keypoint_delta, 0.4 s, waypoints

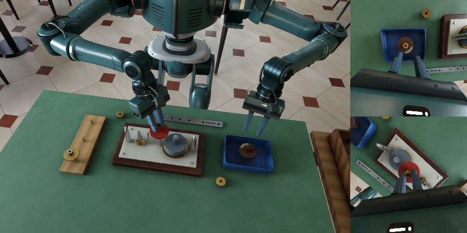R -36 594 441, 23 95 -23, -70 0 -72, 16. L 269 617 449, -13 95 -29, -92 0 40, 32. Base. Camera 1586, 2 78 63, 100 -3 0

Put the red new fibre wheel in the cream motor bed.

R500542502489500489511500511 L500500499500500501500500501 B500500500
